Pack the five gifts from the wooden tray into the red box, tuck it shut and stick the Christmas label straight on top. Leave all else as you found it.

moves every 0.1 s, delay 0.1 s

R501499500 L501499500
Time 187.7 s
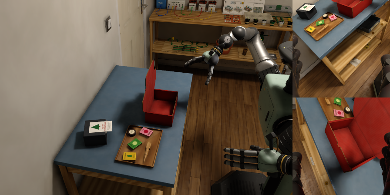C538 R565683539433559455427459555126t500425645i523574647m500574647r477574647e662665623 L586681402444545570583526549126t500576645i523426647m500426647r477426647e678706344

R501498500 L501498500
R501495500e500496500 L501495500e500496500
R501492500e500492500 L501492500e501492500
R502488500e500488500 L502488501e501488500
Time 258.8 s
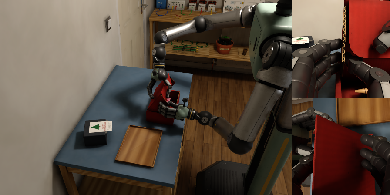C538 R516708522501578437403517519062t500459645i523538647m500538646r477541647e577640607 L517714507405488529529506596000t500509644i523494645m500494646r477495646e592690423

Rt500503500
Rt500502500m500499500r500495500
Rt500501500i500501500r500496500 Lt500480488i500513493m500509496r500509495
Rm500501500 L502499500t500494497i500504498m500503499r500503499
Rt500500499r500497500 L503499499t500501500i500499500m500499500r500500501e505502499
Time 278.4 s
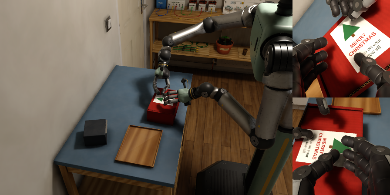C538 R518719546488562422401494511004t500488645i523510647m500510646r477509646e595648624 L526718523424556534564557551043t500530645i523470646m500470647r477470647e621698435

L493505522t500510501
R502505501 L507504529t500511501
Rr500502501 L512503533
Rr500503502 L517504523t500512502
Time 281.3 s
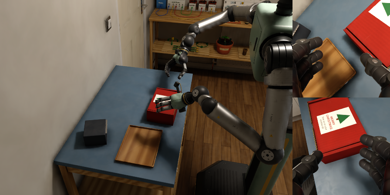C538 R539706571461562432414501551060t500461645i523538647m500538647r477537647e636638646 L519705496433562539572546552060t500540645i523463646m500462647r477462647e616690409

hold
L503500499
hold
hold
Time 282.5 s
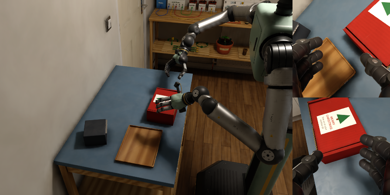C538 R539706571461562432414500551060t500461645i523538647m500538647r477537647e636638646 L519705496433562539573546552060t500540645i523463646m500462647r477462647e616690409

done
